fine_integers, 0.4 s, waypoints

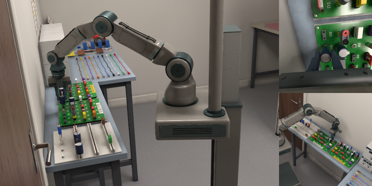R 674 -163 76, 0 0 -100, -95 -31 0, 28. Base. Camera 104 1454 725, 9 -93 -36, -100 -7 -6
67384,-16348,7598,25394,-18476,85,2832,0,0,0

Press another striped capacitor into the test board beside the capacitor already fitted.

67389,-16357,6218,25402,-18479,104,49,-8,3,-2
